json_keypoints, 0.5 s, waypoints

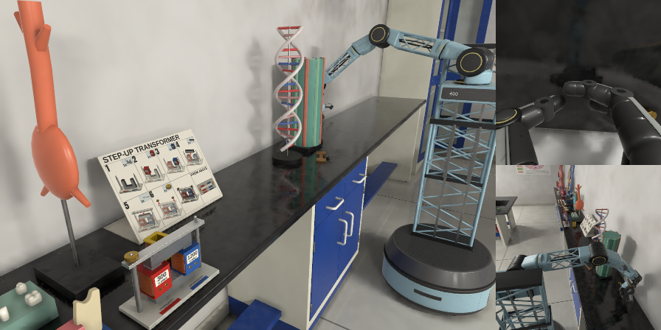R 6 -829 40, 2 4 -100, 100 6 2, 40, tips 0 -34 161, 30 -13 150, 0 29 159, -30 122 159. Base. Camera 2144 77 594, -77 -54 -34, -56 82 -2
{"arm": {"points": [3.8, -833.3, 159.7, -23.8, -830.6, 39.2, 36.0, -827.1, 40.5], "thumb": [0.0, -34.2, 160.6], "index": [30.3, -13.2, 150.3], "middle": [0.0, 29.0, 159.0], "ring": [-30.3, 122.3, 159.2]}, "base": [0.0, 0.0, 0.000]}

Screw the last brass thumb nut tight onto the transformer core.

{"arm": {"points": [42.1, -840.5, 171.8, 17.3, -837.4, 51.4, 71.4, -835.6, 52.5], "thumb": [0.0, -37.1, 165.5], "index": [30.3, 123.5, 158.2], "middle": [0.0, 26.3, 158.2], "ring": [-30.3, 124.3, 157.2]}, "base": [-0.2, 0.0, 0.000]}
